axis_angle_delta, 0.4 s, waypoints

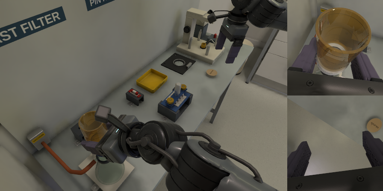R 464 30 1044, -1 6 -100, 86 -51 -4, 94. L 414 606 1055, 76 36 -55, 43 -90 0, 58. Base. Camera 143 649 1456, 57 -40 -72, -58 -81 -1

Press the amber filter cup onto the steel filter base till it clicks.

right position: -0.1 -0.2 0.0; rotation: -0.96 0.25 0.11 0.1
left position: 0.0 -0.1 0.6; rotation: 0.80 -0.59 0.13 0.2; gripper: 5.2
base: 0.0 0.0 0.0
